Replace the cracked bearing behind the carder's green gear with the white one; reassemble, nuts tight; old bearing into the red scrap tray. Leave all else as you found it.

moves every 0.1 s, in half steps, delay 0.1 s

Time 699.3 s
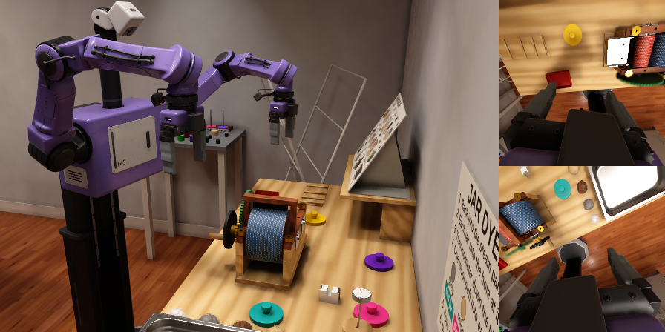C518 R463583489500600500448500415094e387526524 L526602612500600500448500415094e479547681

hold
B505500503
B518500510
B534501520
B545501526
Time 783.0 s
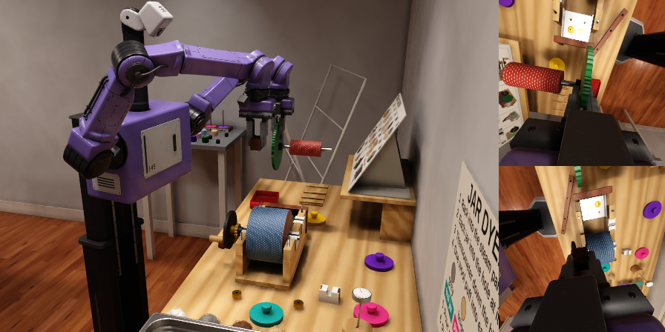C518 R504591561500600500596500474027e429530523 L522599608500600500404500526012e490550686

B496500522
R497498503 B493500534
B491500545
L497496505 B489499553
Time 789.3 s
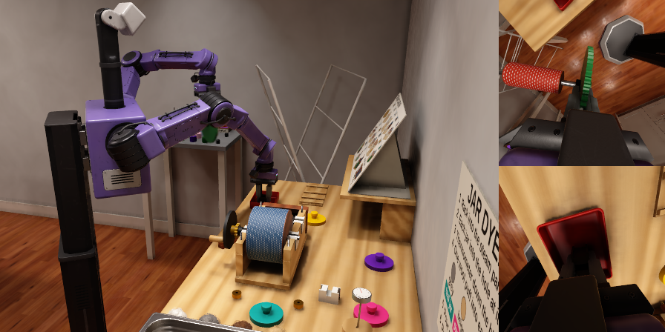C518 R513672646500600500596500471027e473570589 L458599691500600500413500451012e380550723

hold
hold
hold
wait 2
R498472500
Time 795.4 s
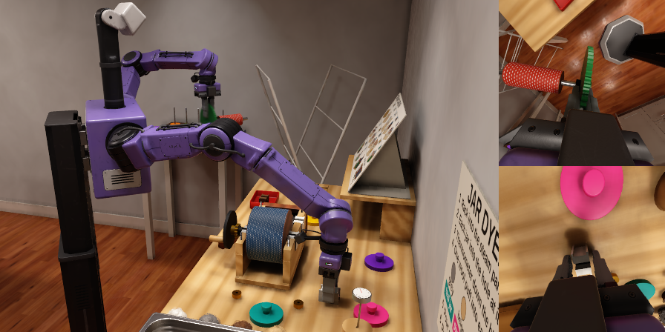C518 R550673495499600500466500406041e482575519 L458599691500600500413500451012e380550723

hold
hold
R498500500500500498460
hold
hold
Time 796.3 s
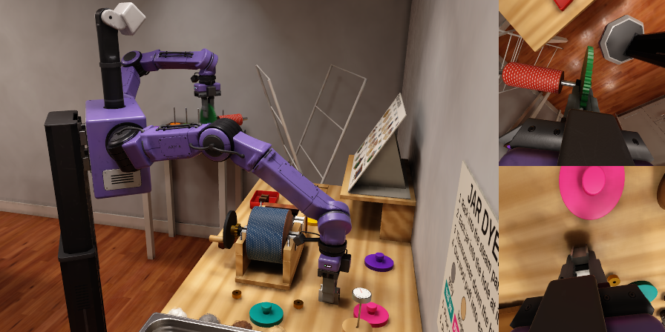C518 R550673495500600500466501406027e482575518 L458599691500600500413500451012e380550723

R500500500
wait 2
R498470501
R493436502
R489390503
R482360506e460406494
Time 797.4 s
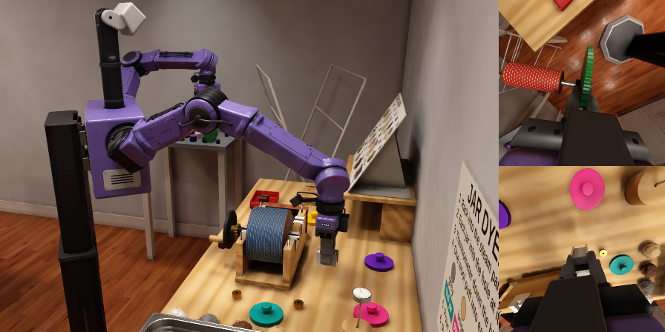C518 R547643497501600500466501406027e473555518 L458599691500600500413500451012e380550723

R478336505
R478336507
R480344507
R482356506
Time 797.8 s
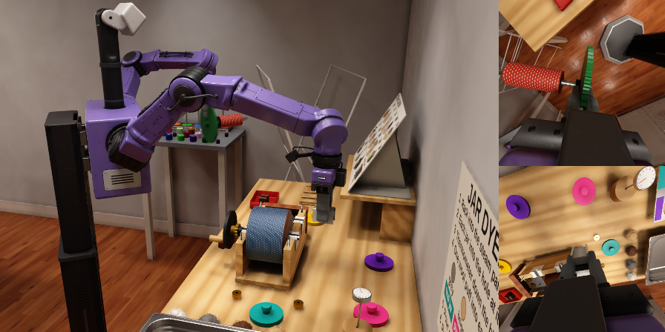C518 R543615498501600500466501406027e464543520 L458599691500600500413500451012e380550723

R486388505
R489420501
R494458501
R498482500
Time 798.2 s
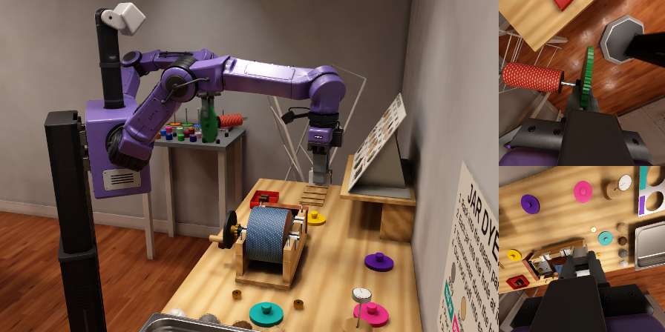C518 R541592499500600500466500406027e460538522 L458599691500600500413500451012e380550723

hold
hold
hold
hold
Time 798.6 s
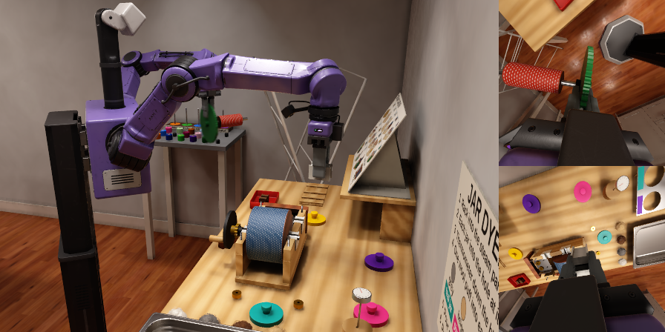C518 R541591499500600500466500406027e460538522 L458599691500600500413500451012e380550723

B501500494
B503500484
B506500472
R499502496 L503496497 B508500461
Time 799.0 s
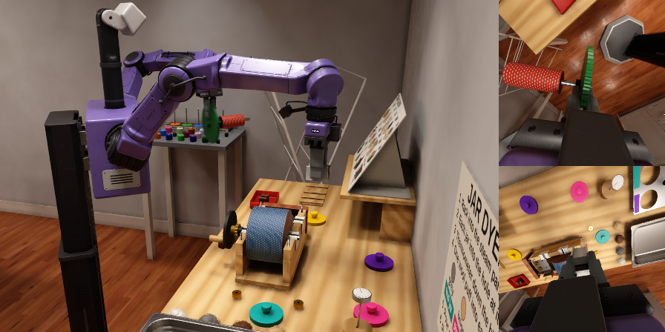C518 R538591495500600500463500407027e459538520 L461599689501600500412500453012e383550724

R499502494 B510500450
B512499441
R497500495 L501496496 B513499435
B514499430
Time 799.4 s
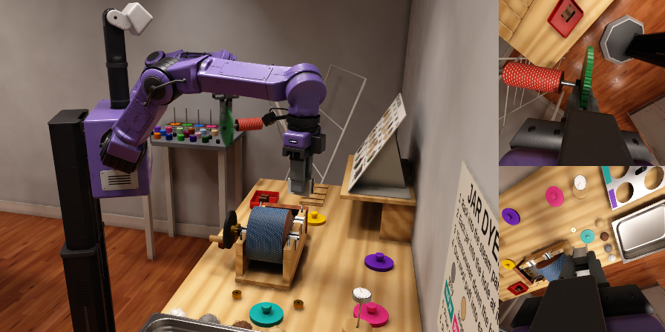C518 R524591472500600500449500414027e451538511 L479599676500600500405500468012e405550723

B515499426
B516499422
R499500498 B516499421
L499496498 B516499422
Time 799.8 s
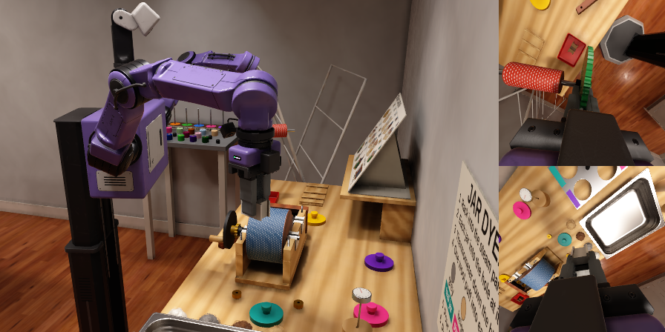C518 R494591441500600500429500430027e431538496 L503599650500600500400500493012e446550712

B515499425
B514499429
L498496501 B513499435
B512499443
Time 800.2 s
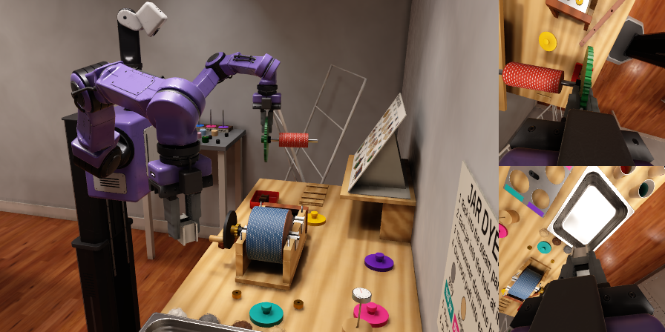C518 R463591421500600500416500446027e414538489 L517599623500600500401500514012e475550697

R500498502 B510499452
B508499462
R501498504 L499496504 B505499472
B503500484
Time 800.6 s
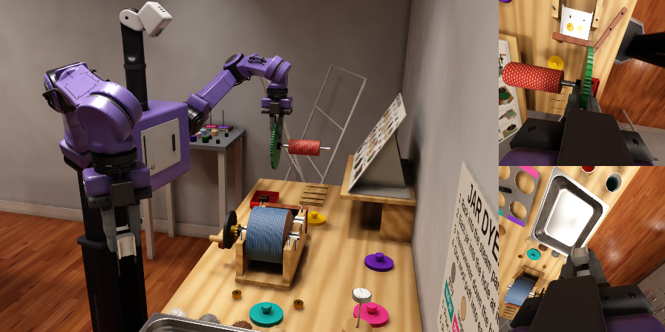C518 R446591413500600500410500456027e405538487 L522599609500600500403500526012e488550687

R501498504 L497496505
hold
R501498502
hold
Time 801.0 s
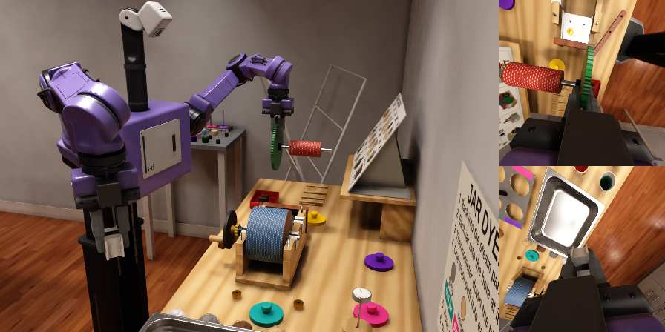C518 R443591413500600500409500458027e403538486 L522599607500600500404500527012e491550685

hold
hold
hold
hold
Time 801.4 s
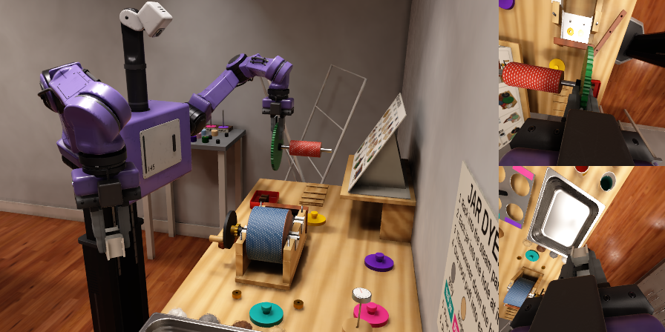C518 R444591413500600500409500458027e403538487 L522599607500600500404500527012e491550685

hold
Re487504493
Re469512482
Re457520473 L498496500
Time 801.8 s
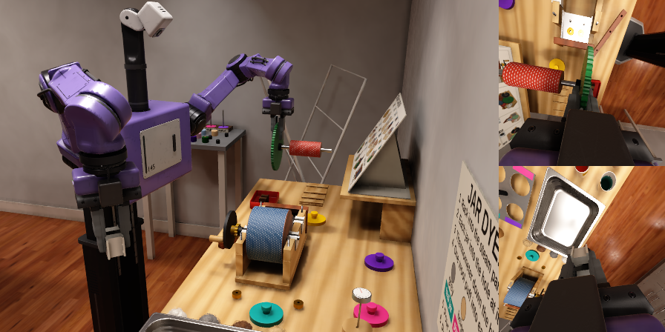C518 R444591413500600500409500458027e403538486 L522599607500600500404500527012e491550685

Re452526468
Re455530466
Re459534467
Re463538466
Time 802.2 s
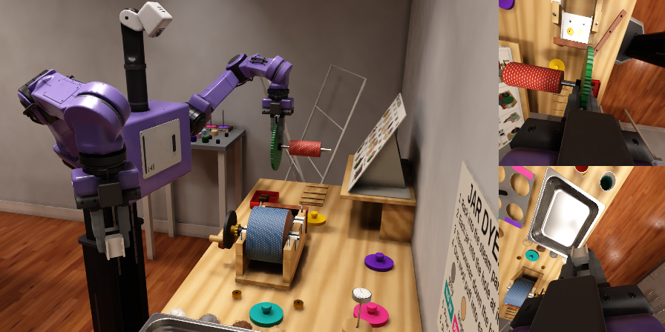C518 R444591413500600500409500458027e395542481 L522599607500600500404500527012e491550685

Re469540468
Re473542469
Re479544470
Re482546471
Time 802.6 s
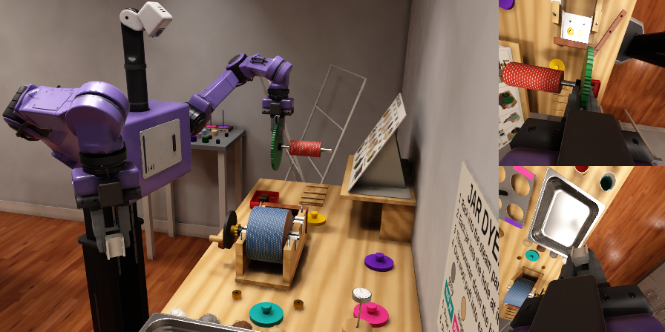C518 R444591413500600500409500458027e389549475 L522599607500600500404500527012e491550685

Re486546474
Re492546475
R500500502e495544478
R501502506e497540479
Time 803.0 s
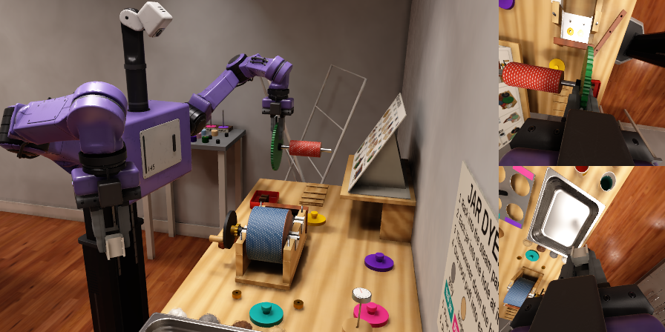C518 R444591413500600500409500458027e386559470 L522599607500600500404500527012e491550685

R508508525500498500500e485530486
R518514552500494500500e476524490
R532522586500490500500e467524494
R542528613502484500500e468522496
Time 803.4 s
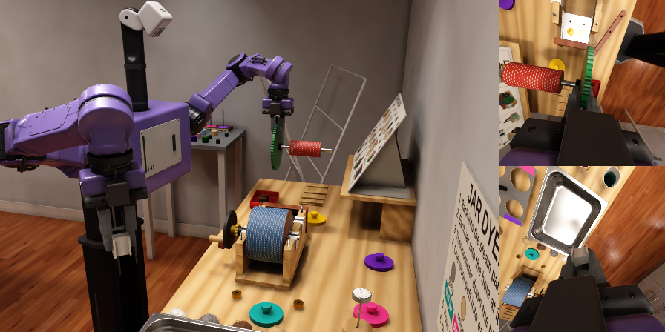C518 R446593418500600499410500456027e384563468 L522599607500600500404500527012e491550685

R548530631502478500500e476514498
R551530636501470502500e488508499
R549528634501462502500
R548524629501456502500
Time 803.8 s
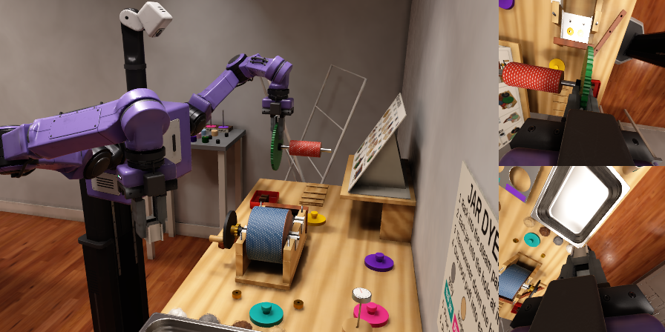C518 R455598440499600499417498444027e379566468 L522599607500600500404500527012e491550685

R546522625501448502500
R542520622501442504500
R542518615501436504500e534484502
R541516611501432504500
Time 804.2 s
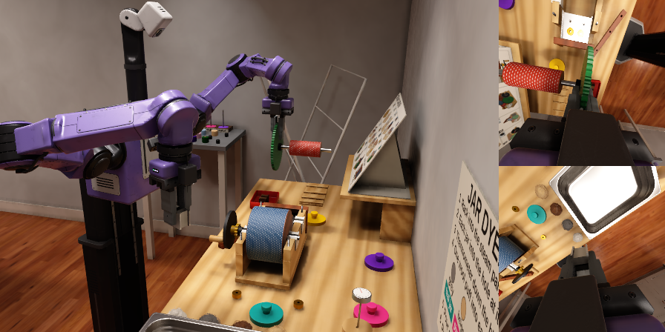C518 R463602462497600498439496421027e381564468 L522599607500600500404500527012e491550685

R540516607499428504500
R540514605499426504500
R539512602498424501500
R539512600498422501500
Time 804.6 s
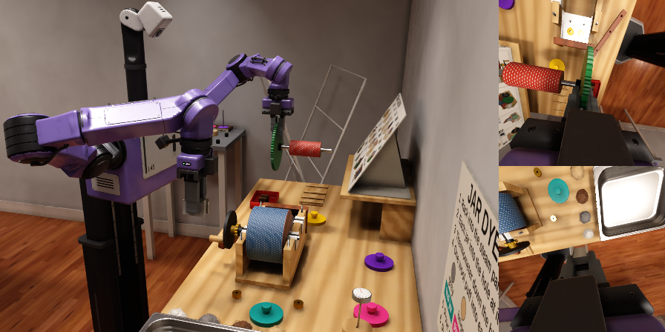C518 R470605480496600495478494403027e389561469 L522599607500600500404500527012e491550685

R538512598498422501500
R538514598498422501500
R540514598498422501500e567492514
R539514600496424501500e570494517
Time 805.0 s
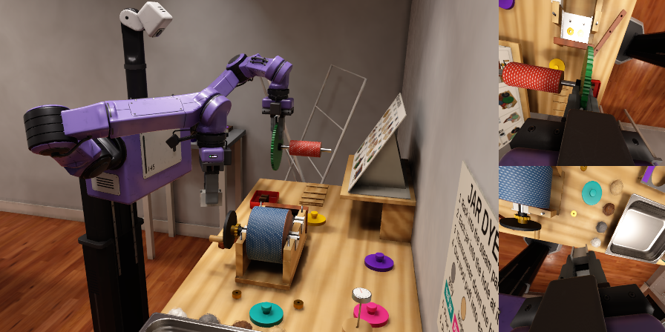C518 R477607497498600491525492403027e398557471 L522599607500600500404500527012e491550685

R541516603496426499500e573496520
R542516605496428499500e574498524
R543518609499430498500e579500530
R545520612499432498500e584504535
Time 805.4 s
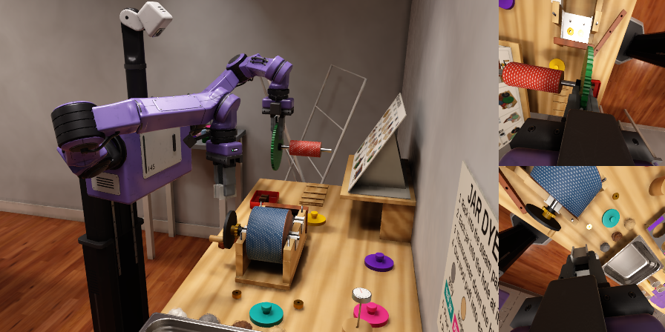C518 R485609515503599488564489424027e411556474 L522599607500600500404500527012e491550685

R546524616499438498500e588508542
R548530621499444498500e592510552
R549538625499452498500e596514563
R549548627499460498500e596520571
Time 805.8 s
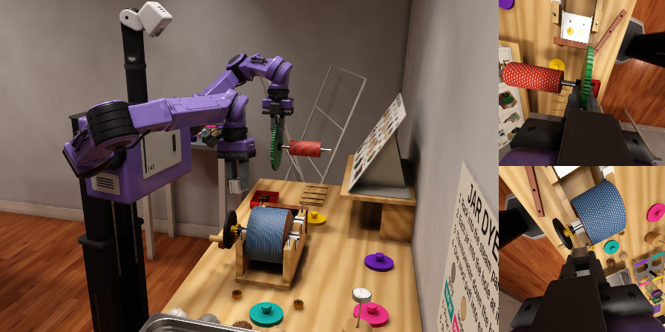C518 R493614535508599488587488452027e427557482 L522599607500600500404500527012e491550685

R547564625499468498500e593530574
R544582614500474498500e586542571
R533600584500482498500e570554552
R520608552500486498500e550560531
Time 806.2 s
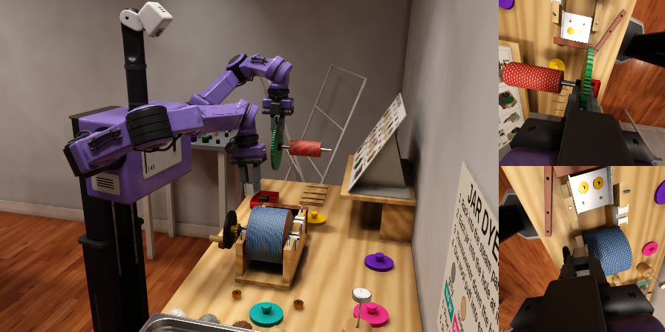C518 R502625556510599489595487470027e443561494 L522599607500600500404500527012e491550685

R508594525
R500570508
R498538501
hold
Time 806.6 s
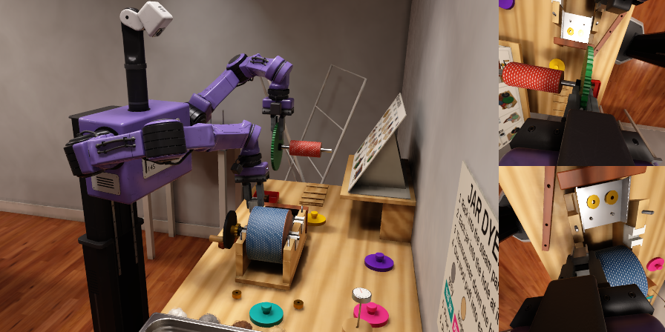C518 R504641561511599490596486474027e450570498 L522599607500600500404500527012e491550685

hold
R500502500
hold
hold
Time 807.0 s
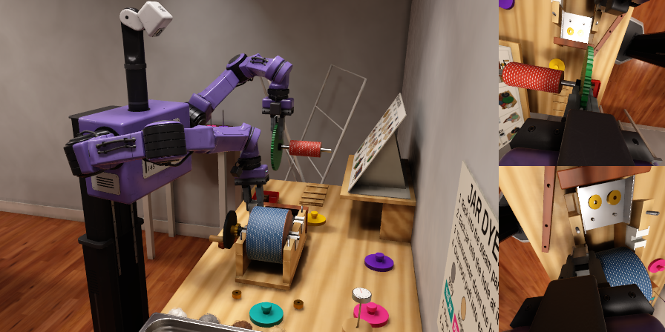C518 R504642561512599490596486474027e450571498 L522599607500600500404500527012e491550685

hold
R498506500
R498512500
R498512500502500499500
R500508500
